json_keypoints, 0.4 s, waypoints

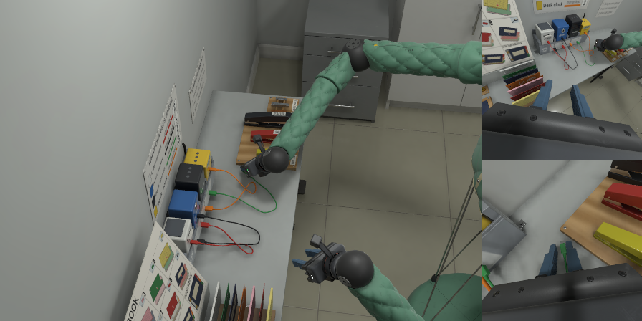R 897 -176 40, 53 -48 -70, -67 -75 0, 18. L 675 391 312, 58 -53 -62, -67 -74 0, 36. Base. Camera 676 1387 1724, 11 -68 -72, -99 -12 -3
{"right": {"points": [832.6, -119.3, 123.6, 909.3, -162.3, 39.8, 884.2, -190.5, 39.8]}, "left": {"points": [604.7, 453.9, 386.2, 655.8, 369.6, 312.1, 693.6, 411.5, 312.1]}, "base": [0.0, 0.0, 0.000]}

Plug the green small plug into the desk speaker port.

{"right": {"points": [833.4, -119.8, 118.5, 911.5, -161.5, 34.7, 882.9, -193.2, 34.7]}, "left": {"points": [604.6, 453.8, 386.2, 655.7, 369.6, 312.2, 693.5, 411.5, 312.1]}, "base": [0.0, 0.1, 0.000]}
